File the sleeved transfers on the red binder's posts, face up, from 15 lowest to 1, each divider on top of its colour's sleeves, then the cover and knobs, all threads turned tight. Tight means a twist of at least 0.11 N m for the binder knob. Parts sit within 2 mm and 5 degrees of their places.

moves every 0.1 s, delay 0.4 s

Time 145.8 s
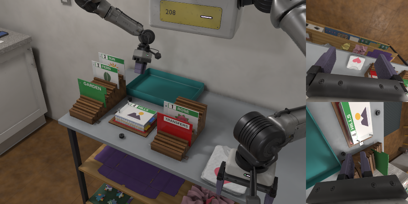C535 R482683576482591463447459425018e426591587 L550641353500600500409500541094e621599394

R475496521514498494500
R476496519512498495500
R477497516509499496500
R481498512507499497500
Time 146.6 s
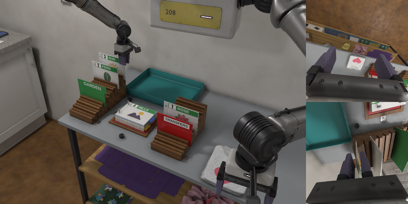C535 R462680594500600499448499415018e408576575 L550641353500600500409500541094e621599394

R500500500500500500482
hold
hold
hold
hold
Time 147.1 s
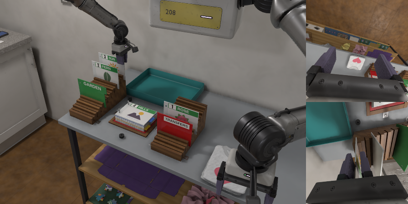C535 R461680594500600500448500415018e408576574 L550641353500600500409500541094e621599394

hold
R500497500
R500481500
R501465499499500501500
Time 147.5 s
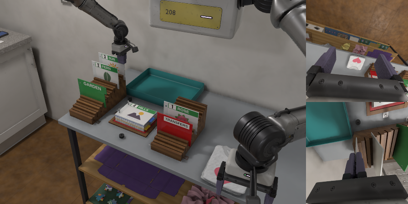C535 R461680595500600500448500415002e408576574 L550641353500600500409500541094e621599394

R504458496496500503500
R509460492491500505500e496492495
R513465489487500507500e501500502
R516471484484500509500e508508510
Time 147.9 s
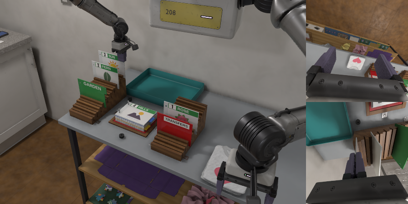C535 R462672594499600500448499415002e405572572 L550641353500600500409500541094e621599394

R519478481483501510500
R521485478482501510500
R522496476482500510500e522527520
R523505473482499510500e526534519
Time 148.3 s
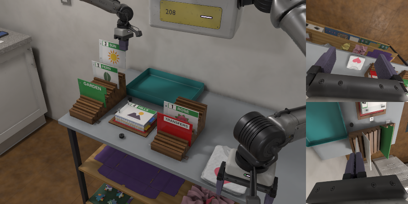C535 R466657590490598483449480416002e405570572 L550641353500600500409500541094e621599394

R523516469483500510500
R524523468483500510500
R523530468483500510500
R522536468483500510500
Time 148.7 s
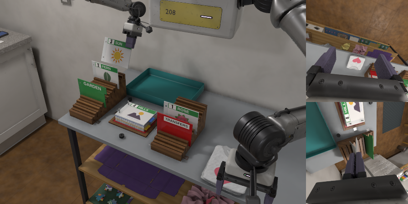C535 R475654579475588459454452425002e414581580 L550641353500600500409500541094e621599394

R521539469483500510500
R520542470483500510500
R519543471483500510500
R518544472483500510500
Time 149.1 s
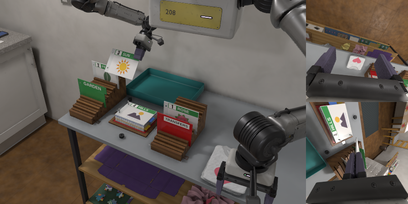C535 R485666566463570439464429440002e429597586 L550641353500600500409500541094e621599394

R516545475484500510500
R515545476484500510500
R514543479484500510500
R512540482484500509500e558531478
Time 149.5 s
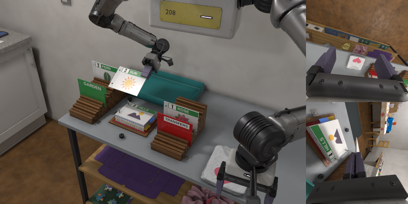C535 R493685553454545424476411461002e448616585 L550641353500600500409500541094e621599394

R509536486487500508500e556526477
R507529491491500506500
R503520495495500504500
R500512498
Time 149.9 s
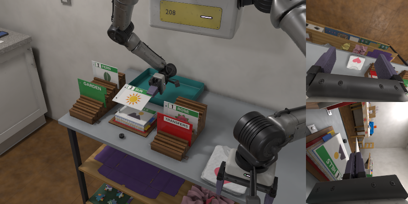C535 R499703543449518416491402485002e471632576 L550641353500600500409500541094e621599394

R499506501
hold
hold
hold
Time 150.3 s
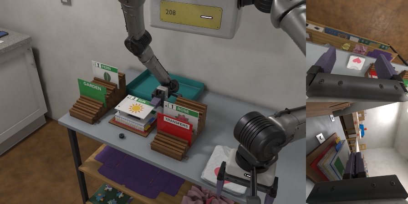C535 R501712540448506415497400494002e486638567 L550641353500600500409500541094e621599394

R500499500497500497500
R500498501495500493500
R500497501493501491500
R498497501492501490500
R498498501492500491500
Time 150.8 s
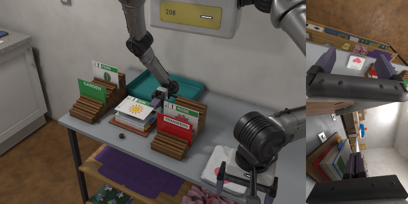C535 R500713541448507415496400494002e486639566 L550641353500600500409500541094e621599394

R498498501494500493500
R499499501497500496500
R500500501499500498500
hold
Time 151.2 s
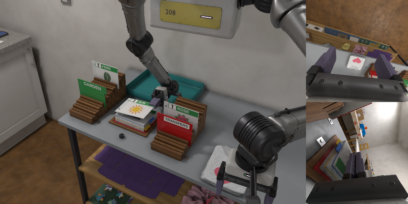C535 R500712541448504414483402505002e486639566 L550641353500600500409500541094e621599394

hold
R501500500500500500516
hold
hold
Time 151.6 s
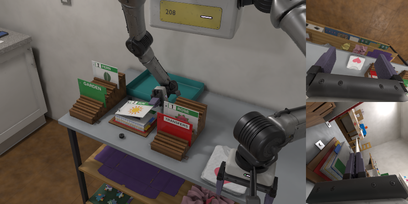C535 R500711541449503414478403510002e486639566 L550641353500600500409500541094e621599394

hold
R500500500
hold
R501500499
R513500492
R524498486
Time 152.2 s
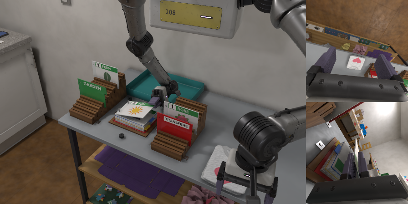C535 R500711541449503414478403510018e486639566 L550641353500600500409500541094e621599394

R521489488e503495508
R509478495e487487523
R498474503502500500500
R495475504505499498500
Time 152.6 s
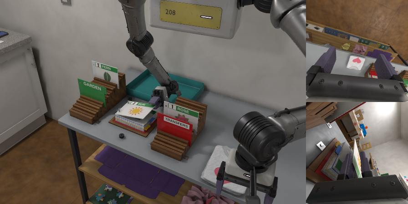C535 R503711539449503414478403510018e489639565 L550641353500600500409500541094e621599394

R494478505507499497500
R491480507509499496500
R489483509510498496500
R487484511512498495500
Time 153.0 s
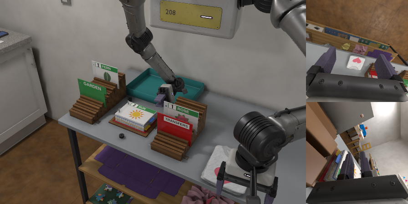C535 R507703537448506415477403508018e481633575 L550641353500600500409500541094e621599394

R486486512513498494500
R485487513514498494500
R483489514515498493500
R482490515516498493500e462477505
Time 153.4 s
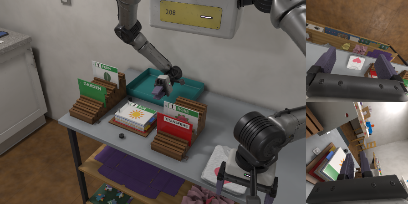C535 R503695540451521415471405494018e467625583 L550641353500600500409500541094e621599394

R481491517517497493500e461477501
R480492517518497493500
R479493518518498492500
R478493519518498492500
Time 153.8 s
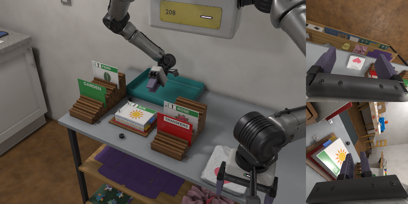C535 R496689546456544421462412473018e453615588 L550641353500600500409500541094e621599394

R478494519517498492500
R478495519518497492500
R477496519518497493500
R476497519517498493500
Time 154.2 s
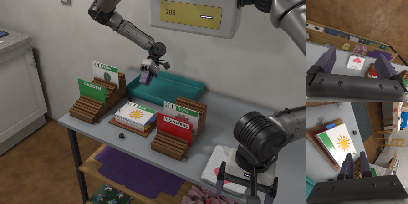C535 R488686554466567435453427449018e437604588 L550641353500600500409500541094e621599394

R477498520517498493500
R477498520517498493500
R476499519516498493500
R476500518515498493500
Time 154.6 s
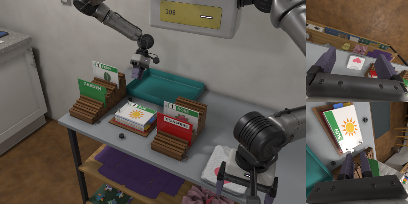C535 R478684562477585454449449431018e423593584 L550641353500600500409500541094e621599394

R476502518514498494500
R477502517513498494500
R478503516512498495500
R479504515510499496500
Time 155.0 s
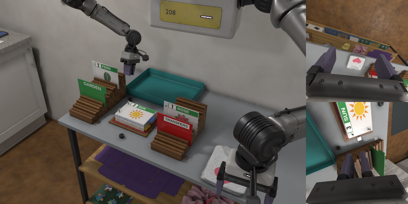C535 R468683571488596475446473420018e412583577 L550641353500600500409500541094e621599394

R482505512508499497500
R485504509506499498500
R491503505
R497501502501500499500
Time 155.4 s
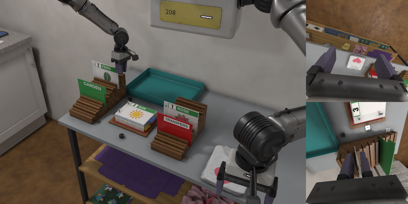C535 R459684578497600493447492415018e406577571 L550641353500600500409500541094e621599394

hold
hold
R500500500
hold
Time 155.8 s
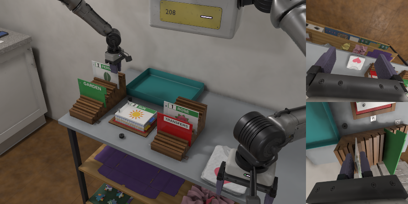C535 R454686582500600500448500415018e405575570 L550641353500600500409500541094e621599394

R500500500500500500482
hold
hold
hold
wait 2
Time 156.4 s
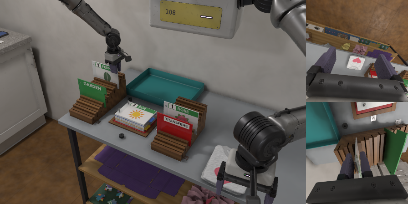C535 R454686582500600500448500415013e405575570 L550641353500600500409500541094e621599394

R500490500
R500473500
R502464499498500502500
R506469496494500504500
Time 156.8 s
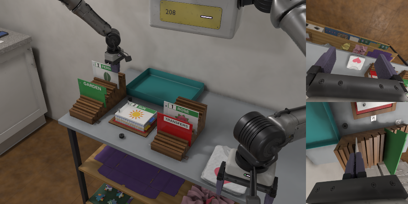C535 R454686582500600500448500415002e405575570 L550641353500600500409500541094e621599394

R512479492489500506500
R516487489485500508500
R520495487484500510500
R523501485483500510500
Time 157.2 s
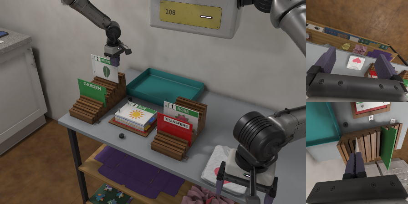C535 R455674581497600496448495415002e402569567 L550641353500600500409500541094e621599394

R525507483483500510500
R527512482483500510500
R529516481483500510500
R530519480482500510500e539540521
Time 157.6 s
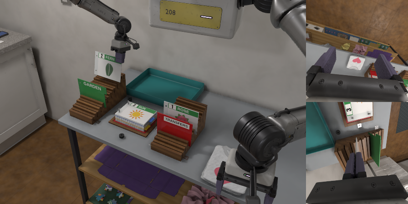C535 R463671575484595474450470419002e408575574 L550641353500600500409500541094e621599394

R530522480483500510500
R530525479483500510500
R529526478483500510500
R528527478483500510500
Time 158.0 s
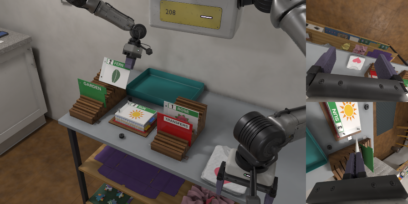C535 R475677567470582451457443430002e423591584 L550641353500600500409500541094e621599394

R525528478483500510500
R523529478483500510500
R521528478484500510500
R519527479484500510500
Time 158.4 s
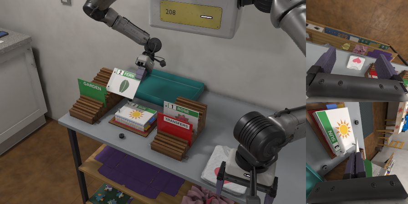C535 R487688558459562433468421447002e442608588 L550641353500600500409500541094e621599394

R515526481483500510500
R512524483483500510500
R510521485485500509500
R507519488488500507500
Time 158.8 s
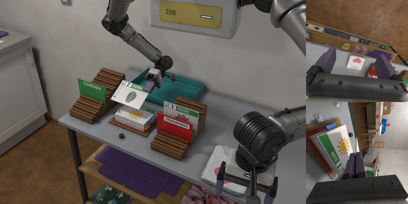C535 R496700548452536420481407469002e462623583 L550641353500600500409500541094e621599394

R504515492492500505500
R501512497
R500508500
hold
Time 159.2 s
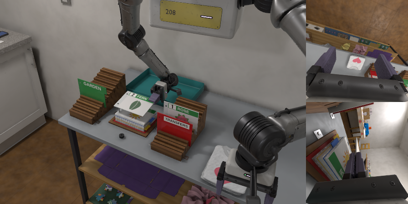C535 R500709541449510415494401491002e481635572 L550641353500600500409500541094e621599394

hold
hold
R499499501497500497500
R499498501495500494500
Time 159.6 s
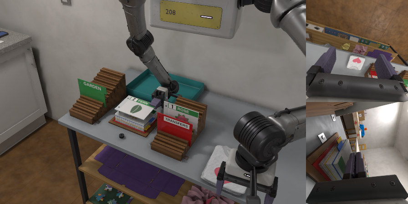C535 R501713540449507415496400494002e487638567 L550641353500600500409500541094e621599394

R499497501493501491500
R498496502492501490500
R498496502492501491500
R499497502494500493500
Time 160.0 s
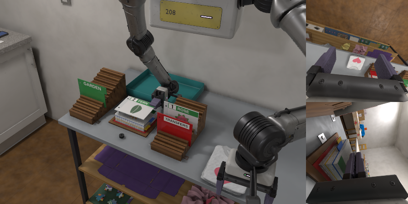C535 R501712541449506414492400498002e487638567 L550641353500600500409500541094e621599394

R499499501497500496500
R500500501499500498500
R500500500
R500500500500501500500
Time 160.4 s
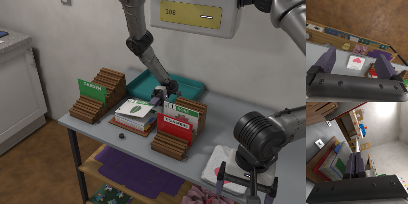C535 R500711541449503414480402509002e486638567 L550641353500600500409500541094e621599394

R500500500500501500516
hold
R500500501500500500500
hold
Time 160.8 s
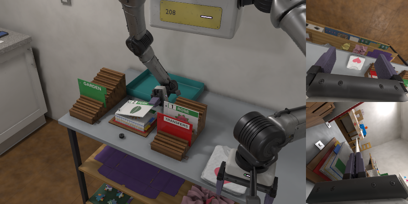C535 R500711541449503414478403510002e486638567 L550641353500600500409500541094e621599394

hold
hold
R502500498
R514500492
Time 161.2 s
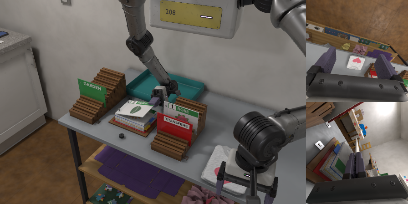C535 R500711542449503414478403510012e486638567 L550641353500600500409500541094e621599394

R525498485
R521488488
R509478494501500500500e483489520
R501474498506499498500
